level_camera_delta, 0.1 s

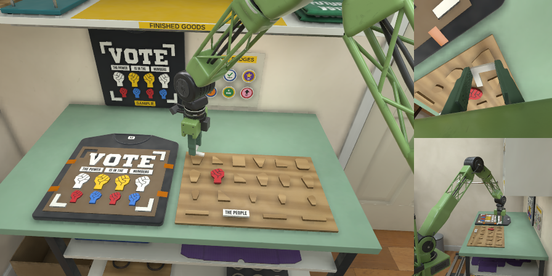R -28 593 714, 0 100 0, 31 0 95, 43. Base. Camera 648, 1 61 80, 100 -2 0

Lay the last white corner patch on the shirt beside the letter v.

R446497504500520500499 B500500500
